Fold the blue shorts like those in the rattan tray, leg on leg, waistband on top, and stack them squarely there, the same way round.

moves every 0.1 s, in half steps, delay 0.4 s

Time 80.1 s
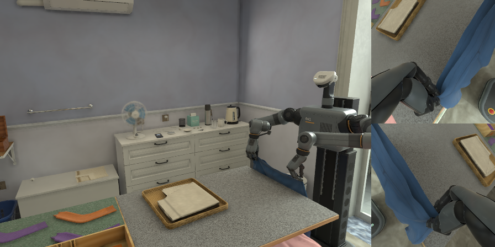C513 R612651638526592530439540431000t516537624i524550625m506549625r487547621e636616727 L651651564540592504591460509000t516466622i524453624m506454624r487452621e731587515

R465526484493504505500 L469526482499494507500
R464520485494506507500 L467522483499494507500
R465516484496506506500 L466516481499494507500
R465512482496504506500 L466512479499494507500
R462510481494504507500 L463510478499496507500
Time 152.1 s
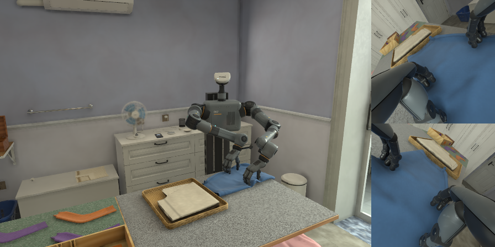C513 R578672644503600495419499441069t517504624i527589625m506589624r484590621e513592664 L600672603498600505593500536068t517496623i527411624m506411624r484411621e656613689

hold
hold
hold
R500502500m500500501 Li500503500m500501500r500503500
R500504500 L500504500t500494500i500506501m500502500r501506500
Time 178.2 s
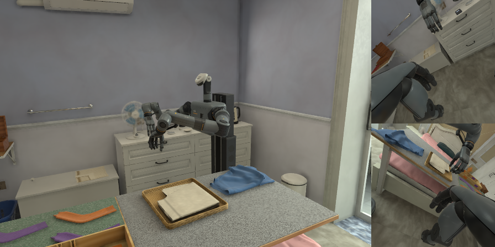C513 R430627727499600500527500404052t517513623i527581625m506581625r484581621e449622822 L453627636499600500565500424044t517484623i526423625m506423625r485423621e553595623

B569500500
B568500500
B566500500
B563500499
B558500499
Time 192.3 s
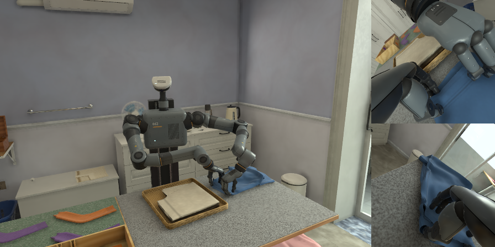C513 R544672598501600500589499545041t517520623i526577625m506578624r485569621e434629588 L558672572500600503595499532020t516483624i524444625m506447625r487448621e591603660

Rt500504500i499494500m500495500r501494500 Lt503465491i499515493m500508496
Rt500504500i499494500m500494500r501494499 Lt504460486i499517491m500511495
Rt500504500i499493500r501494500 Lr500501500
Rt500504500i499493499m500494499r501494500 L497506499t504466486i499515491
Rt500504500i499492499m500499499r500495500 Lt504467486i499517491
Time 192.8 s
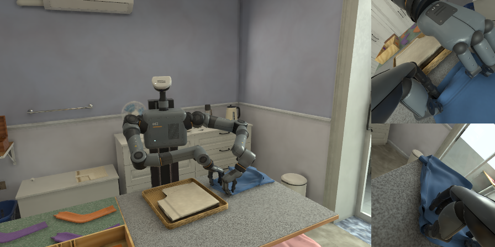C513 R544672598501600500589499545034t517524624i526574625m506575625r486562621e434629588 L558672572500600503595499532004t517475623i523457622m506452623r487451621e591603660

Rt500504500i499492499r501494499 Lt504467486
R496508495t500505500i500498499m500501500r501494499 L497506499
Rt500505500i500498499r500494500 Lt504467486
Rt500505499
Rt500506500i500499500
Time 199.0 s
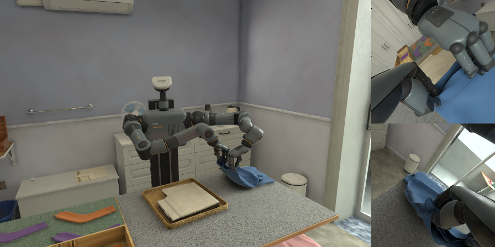C513 R550636598499600500590501544000t515552621i525567625m506569624r486563621e444612583 L565635572492600501595508531000t517468623i523453624m506456623r487453621e593589664

R506452500e505450491 L508452499500500504500
R504458498e507460495 L506460500500500504500
R502468499 L502470499
R502478499 L502478499
L502490499501500502500
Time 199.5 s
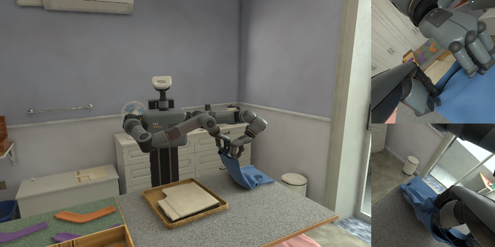C513 R553622598499600500590501544000t515552621i525567625m506569624r486563621e447601581 L567622572487599499594512531000t517468623i523453624m506455623r487453621e593585664

R500496500 L500496500
hold
hold
hold
hold
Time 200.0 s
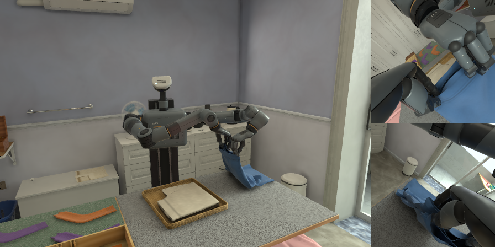C513 R553616598499600500590501544000t515552621i525567625m506569624r486563621e448595580 L568616572485599499594515531000t517468623i523453624m506455623r487453621e592584663

hold
R500496500
R499488498 L500490500
R499478498 L499478498
R497464499 L498464496498500501500
R497452497 L498454496
R498440494e504462500 L498442494499500503500
R497436493 L495434493
R494430491499500498500 L494432491499500503500
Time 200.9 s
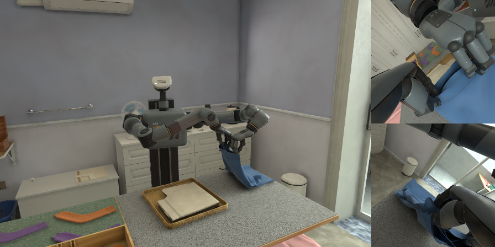C513 R553614598499600500590501544000t515552621i525567625m506569624r486563621e449594581 L568613571485599499594515531000t517468623i523453624m506455623r487453621e592584662

R492432490e493444499 L494434491497500503500
R494432490 L494436491498500505500
R494432490 L494434490498500505500
R493434492 L493434488499500507500
R491434489 L491436489499500507500
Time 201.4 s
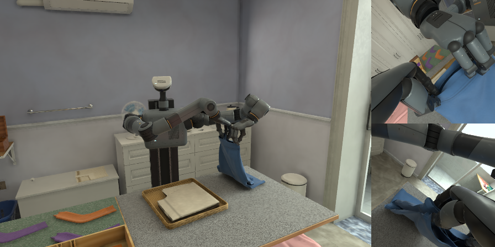C513 R553598596499600500590501544000t515552621i525567625m506569624r486563621e450585581 L567598570483599498594517531000t517468623i523453624m506455623r487453621e592582658

R488432486 L488438487497500508500e492484469
R486432486 L487436488497500508500e490484470
R483434485 L486436486497500508500e488482466
R483436485 L485436484497500508500
R482436483 L482438483497500508500
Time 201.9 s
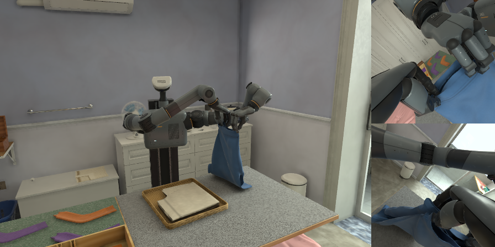C513 R551581593500600500590500544000t515552621i525567625m506569624r486563621e451572582 L566580567477597496592523531000t517468623i523453624m506455623r487453621e590580650

R482436482 L480438482497500508500
R479436480 L479438480497500508500
R477438481 L477438481497500508500
R478442483e496452523 L479444485499500507500
R481450486e493450525 L481452486498500505500
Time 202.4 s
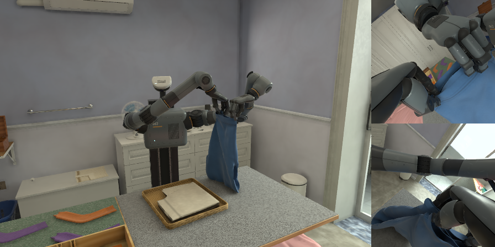C513 R547563589500600500590500544000t515552621i525567625m506569624r486563621e452562586 L562563563470595493590530530000t517468623i523453624m506455623r487453621e587575640

R485462489 L487466488498500505500
R490474491 L490476491
R496486495 L496488495
hold
hold
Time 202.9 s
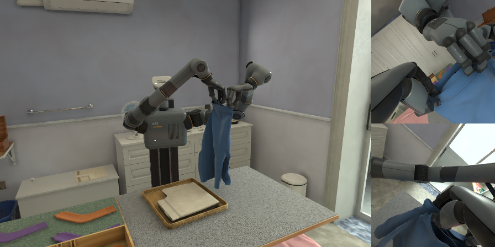C513 R541548584500600500590500544000t515552621i525567625m506569624r486563621e451550591 L556548558464593492588537529000t517467623i523453624m506455623r487453621e580569631

L499498503
hold
R498498501
hold
hold
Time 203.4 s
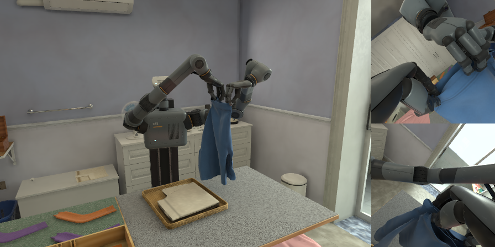C513 R540545583500600500590500544000t515552621i525567625m506569624r486563621e452548593 L555545556462592491588538529000t517467623i523453624m506455623r487453621e579567629

hold
hold
hold
hold
hold
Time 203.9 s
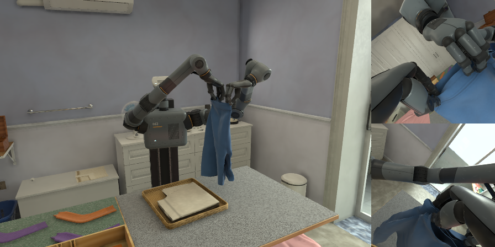C513 R540545583500600500590501544000t515552621i525567625m506569624r486563621e452548593 L555545557462592491588538529000t517467623i523453624m506455623r487453621e579567629

hold
hold
hold
hold
hold
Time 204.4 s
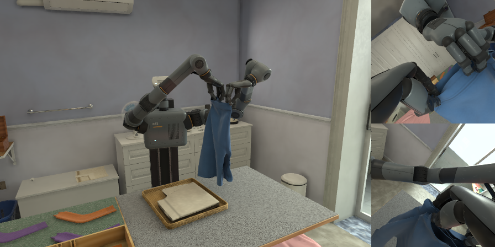C513 R540545583500600500590501544000t515552621i525567625m506569624r486563621e452548593 L555545557462592491588538529000t517467623i523453624m506455623r487453621e579567629

hold
hold
hold
hold
hold
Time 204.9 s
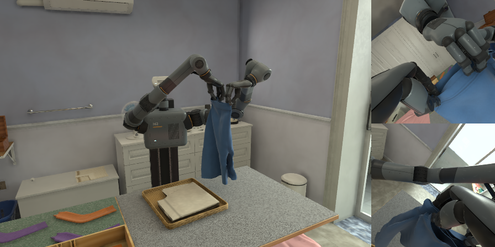C513 R540545583500600500590501544000t515552621i525567625m506569624r486563621e452548593 L555545557462592491588538529000t517467623i523453624m506455623r487453621e579567629

hold
hold
hold
hold
hold
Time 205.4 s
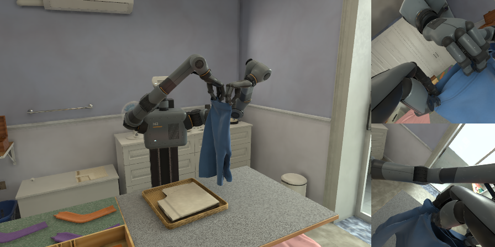C513 R540545583500600500590501544000t515552621i525567625m506569624r486563621e452548593 L555545557462592491588538529000t517467623i523453624m506455623r487453621e579567629

hold
hold
hold
hold
hold
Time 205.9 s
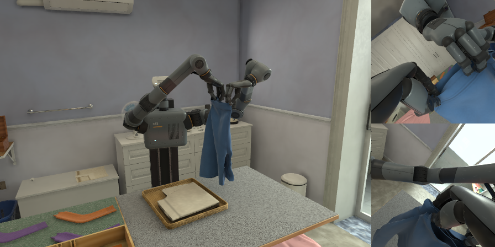C513 R540545583500600500590501544000t515552621i525567625m506569624r486563621e452548593 L555545557462592491588538529000t517467623i523453624m506455623r487453621e579567629

hold
hold
hold
hold
hold
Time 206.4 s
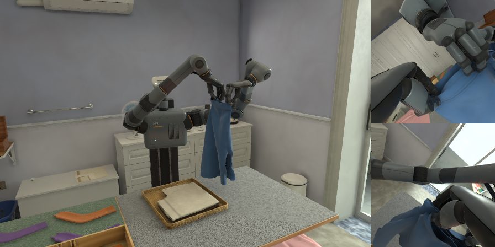C513 R540545583500600500590501544000t515552621i525567625m506569624r486563621e452548593 L555545557462592491588538529000t517467623i523453624m506455623r487453621e579567629

hold
hold
hold
hold
hold
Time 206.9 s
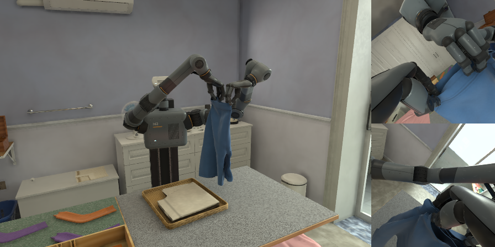C513 R540545583500600500590501544000t515552621i525567625m506569624r486563621e452548593 L555545557462592491588538529000t517467623i523453624m506455623r487453621e579567629

hold
hold
hold
hold
hold
